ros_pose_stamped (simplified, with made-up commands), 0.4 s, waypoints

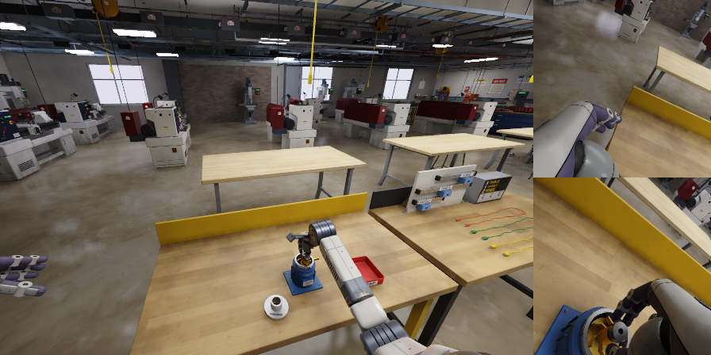R 565 -555 1012, -1 -1 -100, 89 -46 -1, 29, tips 15 25 124, 24 69 126, 6 68 125, -10 39 64, -21 39 58. L 612 144 1314, 9 -81 -58, -97 -20 14, 96, tips 15 12 123, 21 -106 124, 4 -106 125, -13 -107 122, -28 -104 102. Base. Camera 125 -53 1644, 75 -53 -40, -57 -82 0
right_pose: {position: {x: 0.5653, y: -0.5545, z: 1.0123}, orientation: {x: 0.855, y: 0.519, z: -0.008, w: 0.001}}
right_gripper: {position: 0.0286}
right_thumb: {thumb_x: 0.0146, thumb_y: 0.0248, thumb_z: 0.1241}
right_index: {index_x: 0.0242, index_y: 0.0687, index_z: 0.1256}
right_middle: {middle_x: 0.0063, middle_y: 0.0682, middle_z: 0.1248}
right_ring: {ring_x: -0.0097, ring_y: 0.0393, ring_z: 0.0644}
right_little: {little_x: -0.0211, little_y: 0.0387, little_z: 0.0583}
left_pose: {position: {x: 0.6116, y: 0.1438, z: 1.3139}, orientation: {x: 0.710, y: -0.537, z: 0.312, w: 0.333}}
left_gripper: {position: 0.0960}
left_thumb: {thumb_x: 0.0150, thumb_y: 0.0120, thumb_z: 0.1231}
left_index: {index_x: 0.0211, index_y: -0.1056, index_z: 0.1242}
left_middle: {middle_x: 0.0040, middle_y: -0.1062, middle_z: 0.1253}
left_ring: {ring_x: -0.0126, ring_y: -0.1069, ring_z: 0.1215}
left_little: {little_x: -0.0281, little_y: -0.1044, little_z: 0.1022}
base: {forward: 0.0000, left: 0.0000, turn_left: 0.000}

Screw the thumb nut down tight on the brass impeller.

right_pose: {position: {x: 0.5657, y: -0.5550, z: 1.0131}, orientation: {x: 0.550, y: 0.835, z: -0.001, w: -0.002}}
right_thumb: {thumb_x: 0.0144, thumb_y: 0.0247, thumb_z: 0.1241}
right_index: {index_x: 0.0242, index_y: 0.0688, index_z: 0.1256}
right_middle: {middle_x: 0.0063, middle_y: 0.0680, middle_z: 0.1248}
right_ring: {ring_x: -0.0097, ring_y: 0.0402, ring_z: 0.0658}
right_little: {little_x: -0.0209, little_y: 0.0388, little_z: 0.0592}
left_pose: {position: {x: 0.6120, y: 0.1437, z: 1.3137}, orientation: {x: 0.710, y: -0.537, z: 0.312, w: 0.332}}
